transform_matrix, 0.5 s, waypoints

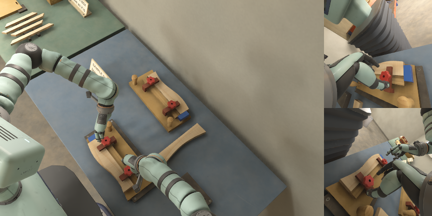R 342 -20 933, 0 0 -100, -11 99 0, 32, tips 12 8 104, 13 70 105, 6 36 62. L 343 170 934, 0 0 -100, 77 64 0, 32, tips 13 -8 105, 13 -70 106, 6 -36 62. Base. Camera 122 -372 2066, 37 36 -86, 76 -65 5
right matrix: -0.994 -0.108 -0.002 0.342 -0.108 0.994 0.003 -0.020 0.002 0.003 -1.000 0.933; gripper: 0.032; thumb: 0.012 0.008 0.104; index: 0.013 0.070 0.105; middle: 0.006 0.036 0.062
left matrix: -0.642 0.767 -0.002 0.343 0.767 0.642 0.001 0.170 0.002 -0.001 -1.000 0.934; gripper: 0.032; thumb: 0.013 -0.008 0.105; index: 0.013 -0.070 0.106; middle: 0.006 -0.036 0.062
base: 0.000 0.000 0.000

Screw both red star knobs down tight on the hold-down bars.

right matrix: -0.994 -0.110 -0.006 0.340 -0.110 0.994 0.001 -0.069 0.005 0.002 -1.000 1.007; gripper: 0.033; thumb: 0.013 0.008 0.104; index: 0.013 0.071 0.105
left matrix: -0.646 0.764 0.000 0.344 0.764 0.646 -0.002 0.220 -0.001 -0.001 -1.000 1.006
